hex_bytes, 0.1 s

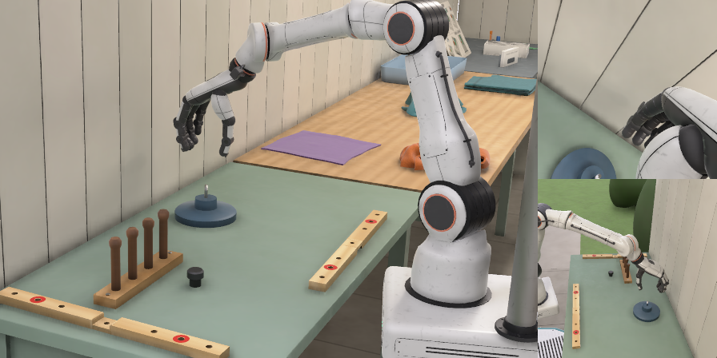R -130 567 2047, 0 100 0, -92 0 40, 76, tips 21 18 176, 30 115 178, 6 115 178, -18 116 173, -39 119 155. Camera 1548, 1 30 95, 100 -4 0

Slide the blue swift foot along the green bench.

7FD80086F800800800717800800800800800800800800800800800800800800800
